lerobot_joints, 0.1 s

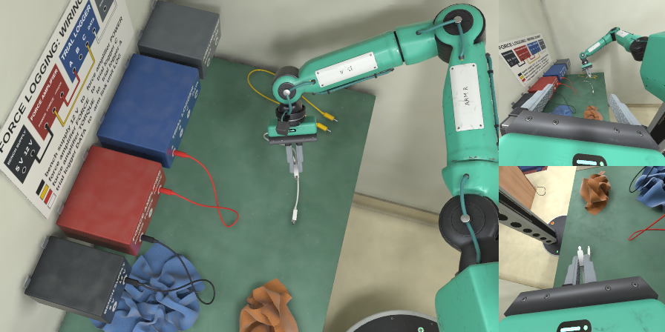R joints 56 104 -78 105 -48 74 -93, 343 -527 1010, -4 62 -79, 98 -11 -14, 9. L joints 60 25 -20 103 -64 84 -49, 525 72 1347, -21 -95 -24, -90 28 -33, 110. Torso joints 705. Camera 523 45 2266, -5 -42 -90, -99 12 0
{"right_j1.pos": 56.1, "right_j2.pos": 104.3, "right_j3.pos": -77.6, "right_j4.pos": 105.4, "right_j5.pos": -47.6, "right_j6.pos": 74.4, "right_j7.pos": -92.7, "right_grip.pos": 8, "left_j1.pos": 60.2, "left_j2.pos": 24.8, "left_j3.pos": -20.3, "left_j4.pos": 102.7, "left_j5.pos": -63.5, "left_j6.pos": 84.2, "left_j7.pos": -49.0, "left_grip.pos": 100, "t1.pos": 704.6}

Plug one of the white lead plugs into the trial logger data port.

{"right_j1.pos": 56.4, "right_j2.pos": 104.4, "right_j3.pos": -76.9, "right_j4.pos": 99.8, "right_j5.pos": -43.4, "right_j6.pos": 77.8, "right_j7.pos": -80.5, "right_grip.pos": 0, "left_j1.pos": 60.1, "left_j2.pos": 24.8, "left_j3.pos": -20.3, "left_j4.pos": 102.5, "left_j5.pos": -63.6, "left_j6.pos": 84.2, "left_j7.pos": -49.1, "left_grip.pos": 100, "t1.pos": 704.9}
